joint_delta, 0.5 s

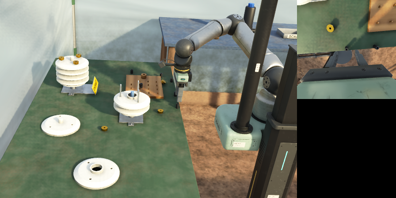R joints -13 71 94 126 -72 82 49, 133 384 63, 0 0 -100, 100 0 0, 54. Torso joints 495. Base. Camera -1235 608 774, 88 -6 -47, -3 -100 6

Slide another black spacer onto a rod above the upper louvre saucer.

R498503487502490492502500 B500500500
